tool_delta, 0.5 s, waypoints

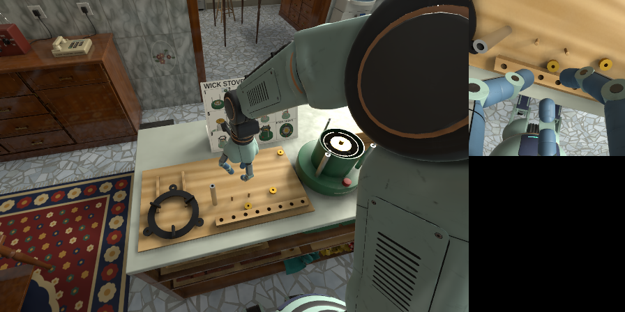R 15 525 382, -3 100 2, 100 3 3, 30, tips 0 -23 146, 20 12 147, -20 12 147. Base. Head -12 50. Camera 1534, 0 77 64, 100 0 0

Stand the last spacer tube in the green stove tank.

R482414532502499479499t500500501i500500500m500500500 B500500500
